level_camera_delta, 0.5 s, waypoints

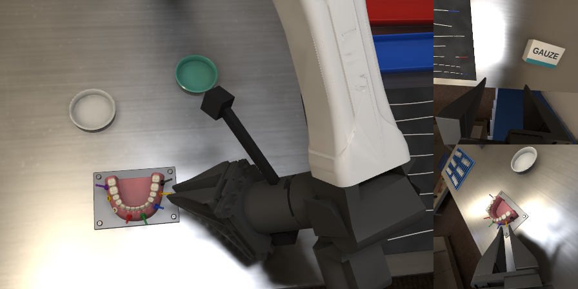R 10 520 139, -68 73 2, 40 35 85, 12. L 581 449 174, 2 100 2, 100 -2 0, 75. Camera 564, 10 93 36, 99 -11 0

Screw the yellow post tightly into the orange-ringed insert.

R494505502544462497500 L500500500500500500500
